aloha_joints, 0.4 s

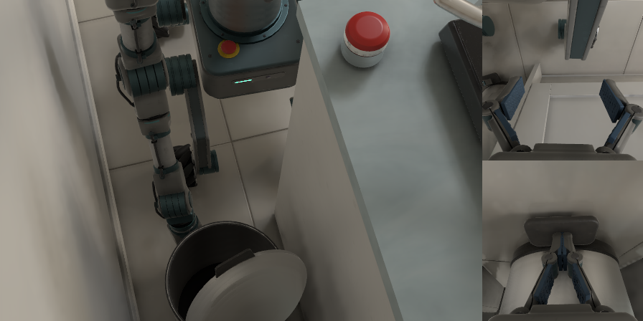R joints 34 2 -7 46 16 -25 -25, 451 -202 38, 36 12 -93, -33 94 0, 0. L joints -3 4 -25 132 -12 -97 22, 245 123 321, 0 0 -100, 0 100 0, 96. Torso joints 9. Base. Camera 944 -212 1910, -36 8 -93, 19 98 1
[-0.059, 0.075, -0.438, 2.303, -0.201, -1.684, 0.376, 1.00, 0.590, 0.044, -0.125, 0.801, 0.283, -0.437, -0.437, 0.00, 0.009, 0.000, 0.000, 0.000]

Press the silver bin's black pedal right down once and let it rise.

[-0.060, 0.075, -0.438, 2.305, -0.202, -1.684, 0.376, 1.00, 0.437, 0.044, -0.076, 1.164, 0.212, -0.644, -0.393, 0.42, 0.009, 0.000, 0.000, 0.000]
